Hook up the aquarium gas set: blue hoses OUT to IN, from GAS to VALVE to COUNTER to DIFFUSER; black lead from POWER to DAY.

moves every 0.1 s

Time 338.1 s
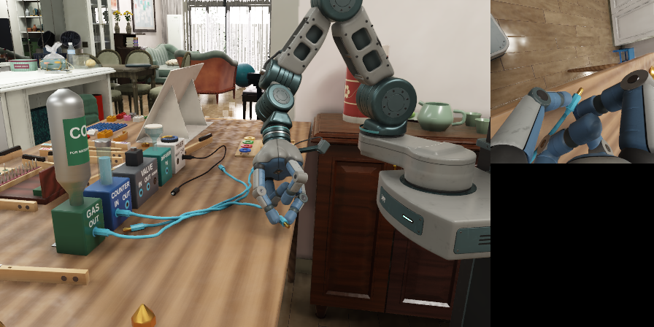C518 R518585444504573432410474467010t500486658i521500625m500515660r523500599e551482507

R495495502502500495500
hold
R499500500
hold
hold
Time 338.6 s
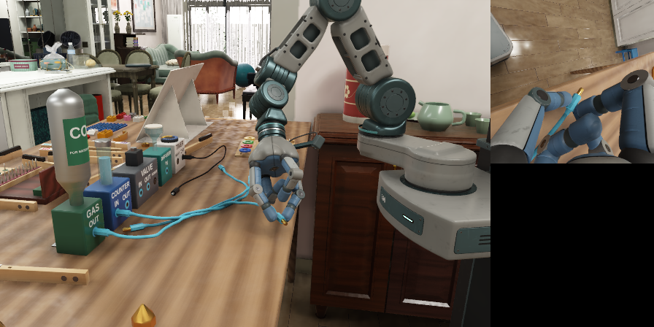C518 R517585445506574433409476466010t500486658i521500625m500515660r523500599e550482506

Rt500508499
Rt500511498
Rt500512497
Rt500515494
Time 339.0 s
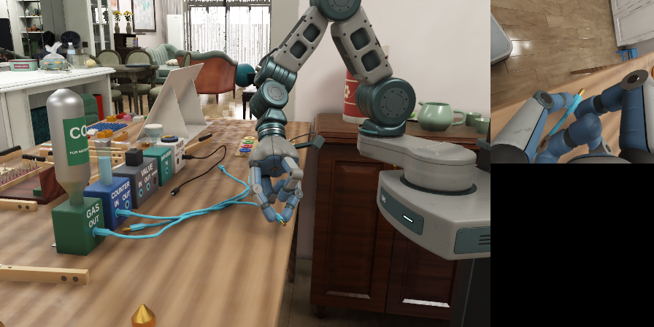C518 R517585445506574433409476466009t500489660i521500625m500516661r523500599e550482506

Rt500515491
Rt500512492
hold
hold
